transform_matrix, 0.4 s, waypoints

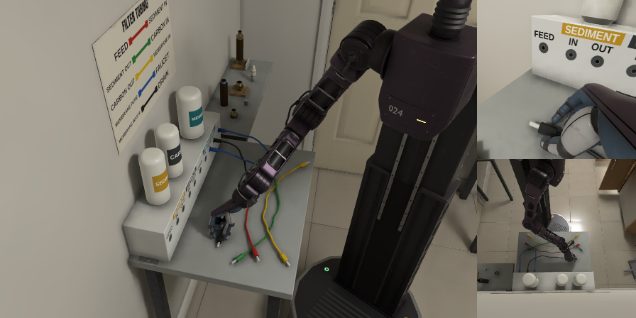R 423 -330 836, 46 29 -84, 53 -85 0, 11, tips 13 23 104, 13 57 105, 6 37 62, -8 34 56, -18 33 50. Base. Camera 984 239 1851, -56 -49 -67, -66 75 0
matrix: 0.709 0.532 0.463 0.423 0.446 -0.847 0.291 -0.330 0.547 0.000 -0.837 0.836; gripper: 0.011; thumb: 0.013 0.023 0.104; index: 0.013 0.057 0.105; middle: 0.006 0.037 0.062; ring: -0.008 0.034 0.056; little: -0.018 0.033 0.050
base: 0.000 0.000 0.000

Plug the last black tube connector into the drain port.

matrix: 0.709 0.531 0.463 0.423 0.446 -0.847 0.289 -0.329 0.546 0.002 -0.838 0.831; gripper: 0.013; thumb: 0.013 0.022 0.105; middle: 0.006 0.036 0.063
